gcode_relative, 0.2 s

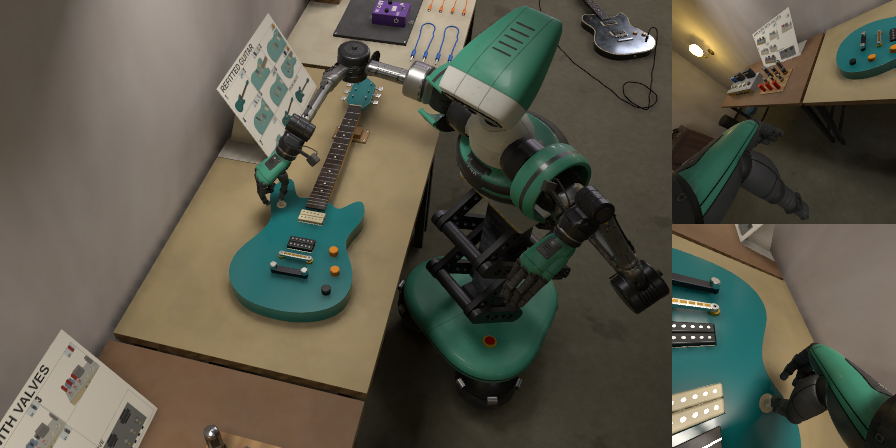R 624 -252 81, 0 -1 -100, 100 2 0, 15, tips 15 26 124, 15 67 125, 7 43 75, -10 40 66, -21 39 60. L 334 416 259, 0 0 -100, -100 0 0, 96, tips 15 12 123, 21 -106 124, 4 -106 125, -13 -107 122, -28 -104 102. Base. Camera 1082 996 1400, -31 -60 -74, -87 49 -3

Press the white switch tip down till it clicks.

T1 G91 G1 X0.0 Y0.0 Z6.8 A0.0 B0.0 C0.0 S11.9
